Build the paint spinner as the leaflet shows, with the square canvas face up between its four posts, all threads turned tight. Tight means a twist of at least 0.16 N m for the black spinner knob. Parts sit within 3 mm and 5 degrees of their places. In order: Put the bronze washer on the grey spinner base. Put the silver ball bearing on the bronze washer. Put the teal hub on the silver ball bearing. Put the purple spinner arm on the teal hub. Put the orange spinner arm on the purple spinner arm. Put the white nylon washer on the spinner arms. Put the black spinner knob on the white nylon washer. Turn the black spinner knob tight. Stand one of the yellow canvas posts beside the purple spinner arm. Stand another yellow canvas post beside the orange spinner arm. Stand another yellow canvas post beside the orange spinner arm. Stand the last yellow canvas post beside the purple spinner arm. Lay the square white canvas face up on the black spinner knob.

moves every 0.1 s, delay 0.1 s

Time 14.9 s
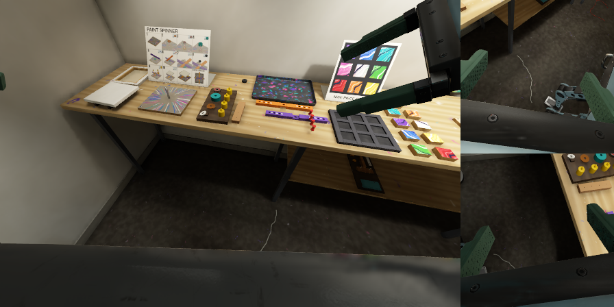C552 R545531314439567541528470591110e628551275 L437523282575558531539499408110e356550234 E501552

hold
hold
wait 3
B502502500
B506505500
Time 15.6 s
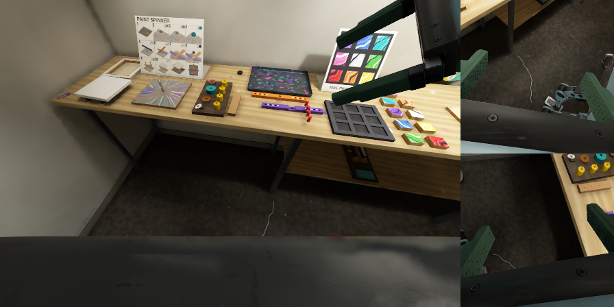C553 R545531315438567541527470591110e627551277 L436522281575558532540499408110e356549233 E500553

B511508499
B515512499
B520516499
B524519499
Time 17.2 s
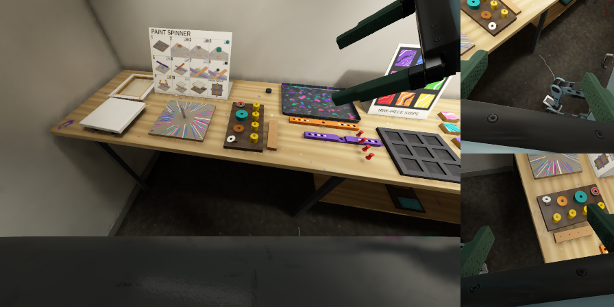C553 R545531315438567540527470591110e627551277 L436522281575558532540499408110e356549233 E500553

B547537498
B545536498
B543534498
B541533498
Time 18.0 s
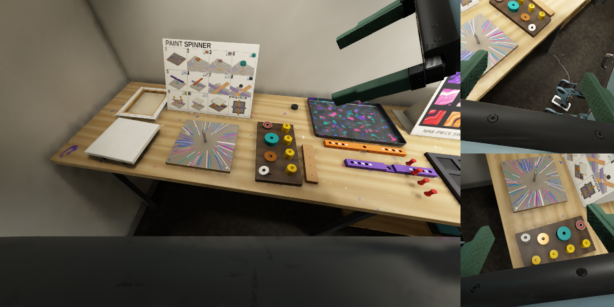C553 R545531315438568540527470591110e627551276 L436522281575558531540499408110e356549232 E500553

B525520499
B521517499
B517513499
B512510499
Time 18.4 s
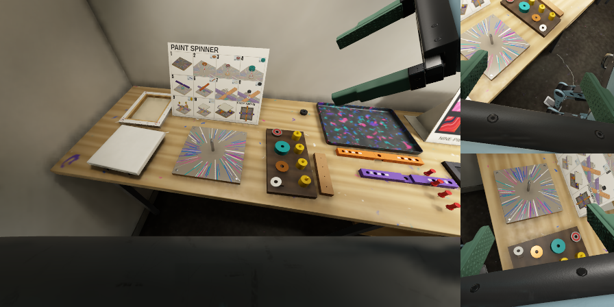C553 R545531315438568540527470591110e628551275 L436522281575558531540499408110e357549231 E500553

B507506500
hold
hold
hold
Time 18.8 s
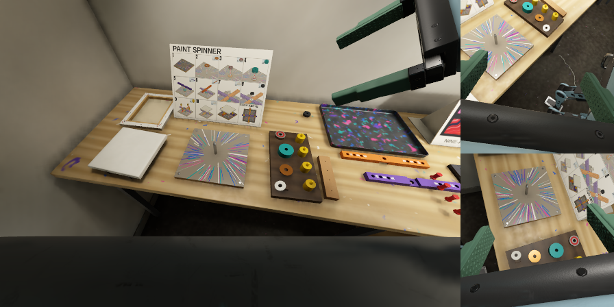C553 R545531315438568540527470591110e627551277 L436522281575558532539499408110e356549233 E500553

hold
hold
R501502501498503497500
R505504501495507494500
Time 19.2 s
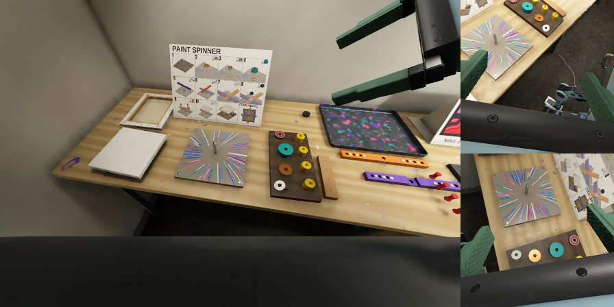C553 R545531315440569541528471591110e627550277 L436522281575558532540499408110e356549233 E500553

R508508502492513490500
R510512504490519486500e495474507
R513516505489525484500e497462502
R515520504489529483460e499458498
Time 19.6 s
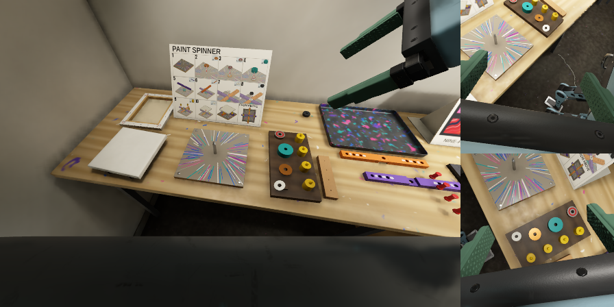C553 R549536316467584543548476585110e625539279 L436522281575558532540499408110e356549233 E500553

R515524504491531485460e496461498
R513529505494531488460e494469499
R509537506496531493500e494481501
R505543507497530498500e494490503
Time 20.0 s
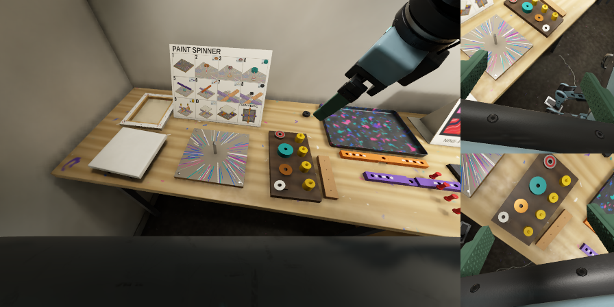C553 R555549319502591541578473557105e623526279 L436522282575558532540499408110e356550233 E500553

R502551509498529503460e496503505
R498556509499528507472e496515508
R494559509499526511500e498526508
R492561510499524513500e501533506
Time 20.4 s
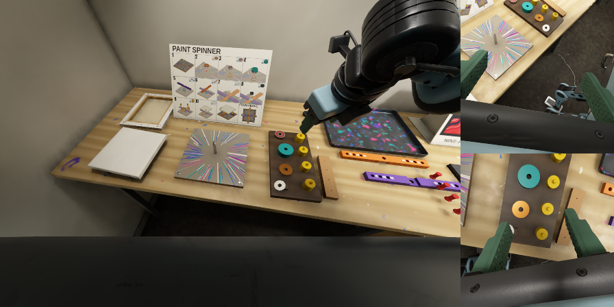C553 R554573323510593535596482519062e622531282 L436522281575558532540499408110e356549233 E500553

R492562510499521514500e501534503
R492562508499518513500
R495556505500511509500
R498550501
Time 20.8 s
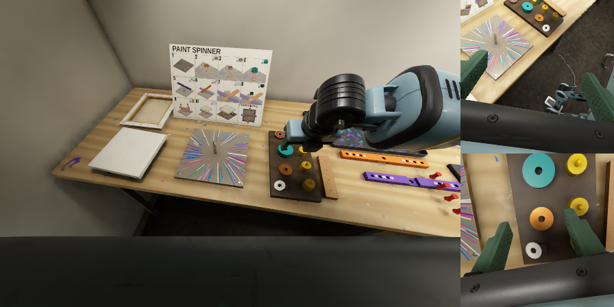C553 R551600326503595532600499494062e622546283 L436522281575558532540499408110e356549233 E500553

R500536500
R500522500
R500511500
hold
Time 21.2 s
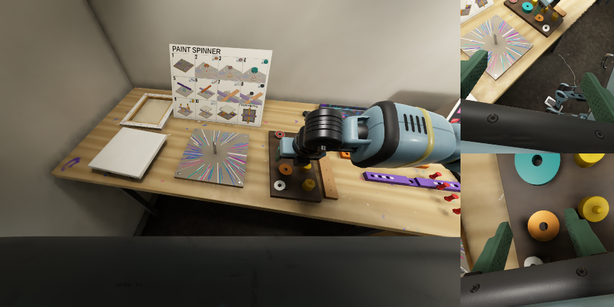C553 R551611326502595532600500493062e622552282 L436522281575558532540499408110e356549233 E500553

hold
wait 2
R501507496
R502514493
R502520495500501500500
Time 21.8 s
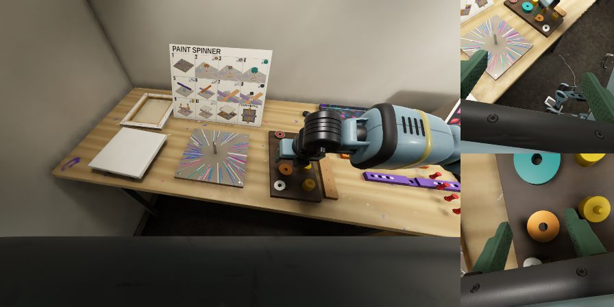C553 R552614325502595532600500494062e622554282 L436522281575558532540499408110e356549233 E500553

R501521498
R500515499
R500506500
hold
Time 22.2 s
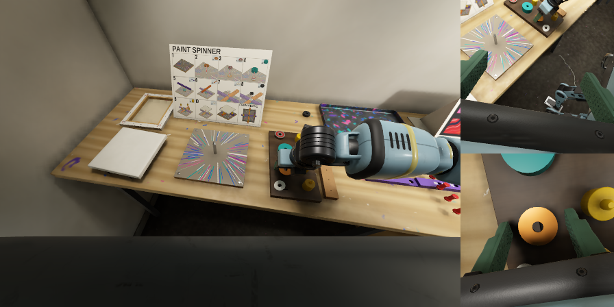C553 R552621324503595532600500493062e622557281 L436522281575558532540499408110e356549233 E500553

hold
R500500501500500500460
R500500501500500500460
R499500500500500501460
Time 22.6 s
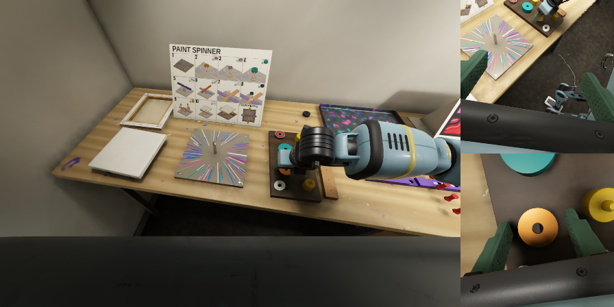C553 R552621324503595532600500493056e622557281 L436522281575558532540499408110e356549233 E500553

R500500500500500501460
R500500500500500500490
R500500500500500499490
R500500500500500500490
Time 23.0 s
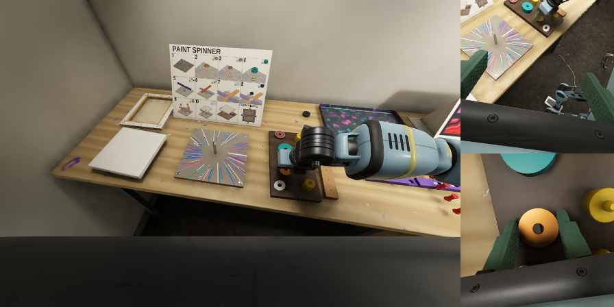C553 R552621324503595532600500493045e622557281 L436522281575558532540499408110e356549233 E500553

hold
hold
hold
hold
R500492500
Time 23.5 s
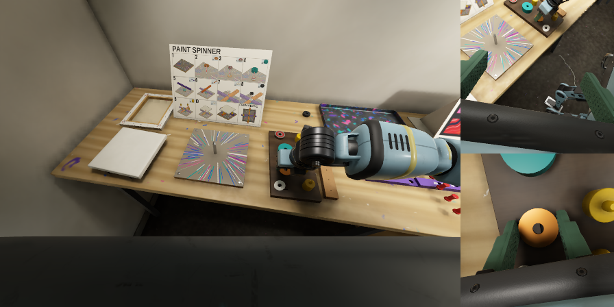C553 R552621324502595532600500493045e622557281 L436522281575558532540499408110e356549233 E500553

R499481500500499500500
R493468501500497500500
R484460503500495499500
R466463507500490499500e477481523
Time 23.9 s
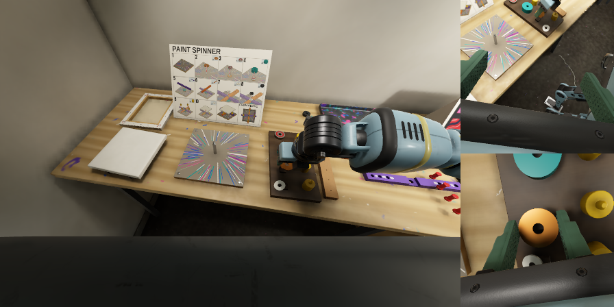C553 R548608325501594533600500497045e621552283 L436522281575558532540499408110e356549233 E500553

R450473510500485500500e466485529
R441486511500482500500e458493530
R437495512500481500500e453499528
R436499512500480500500e450501525
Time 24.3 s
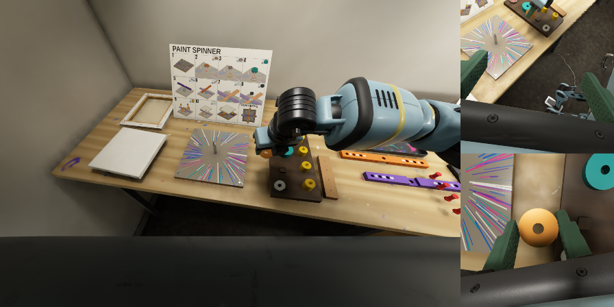C553 R524601330493595531597499523045e603548296 L436522282575558532540499408110e356549233 E500553

R437500512500481501500e451501521
R441501511500482501500
R449501510501484501500
R463504507501489501500
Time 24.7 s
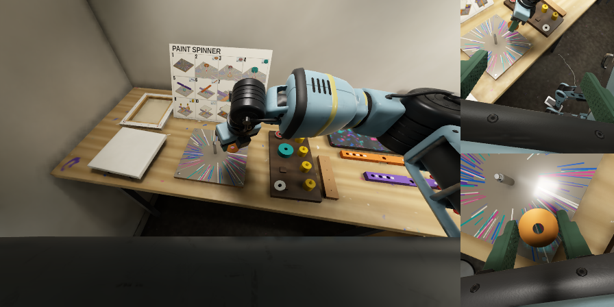C553 R498601334485595528588500548045e582548303 L436522281575558532540499408110e356549232 E500553

R478507504500493500500
R491506502
R498502501
R501500501501500501500
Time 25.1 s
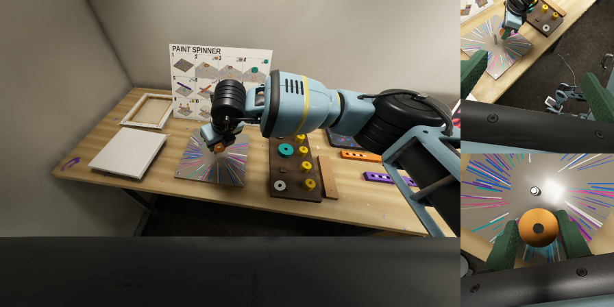C553 R492603335483595527584500554045e576550304 L436522281575558532540499408110e356549233 E500553

hold
R500500500500500500500
R499500501
R495501508
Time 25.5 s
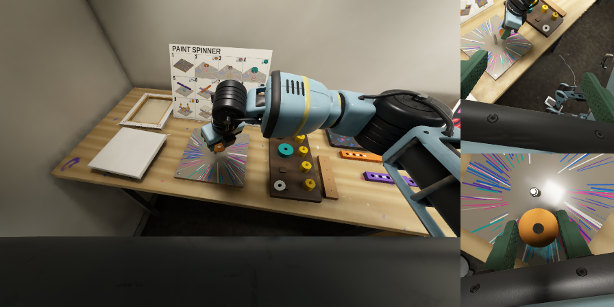C553 R492603336483595527584500554045e576550304 L436522281575558532540499408110e356549233 E500553

R491502516
R488503520
R489503520
R493505513
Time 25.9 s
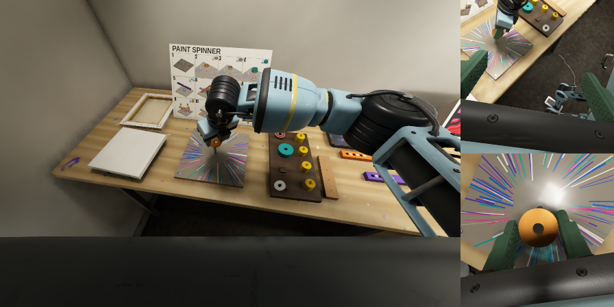C553 R488604344483595527584500554045e570551305 L436522281575558532540499408110e356549233 E500553

R498506504
R500508500
R500509500
R500511500
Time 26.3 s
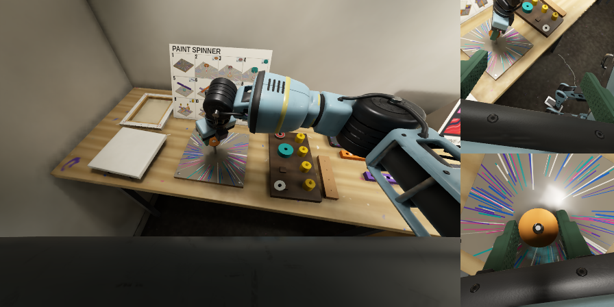C553 R487608345483595527584500554045e569553305 L436522281575558532540499408110e356549233 E500553

R500512500
R500517500
R500523500
R500525500
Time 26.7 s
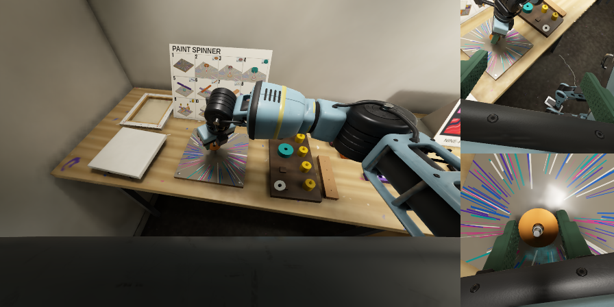C553 R487614345483595527584500554045e569555304 L436522281575558532540499408110e356549233 E500553

R500523500
R500515500
R500508500
hold
